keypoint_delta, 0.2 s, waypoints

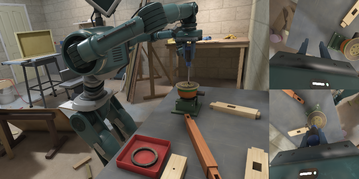R 251 170 867, 0 100 0, -71 0 71, 28. L 316 269 1091, 30 95 -9, -31 1 -95, 38. Base. Camera 1227, -3 34 94, 100 10 0

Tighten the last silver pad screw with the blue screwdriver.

R490495515483500520519500478 L500500500500500499499500499 B499500500
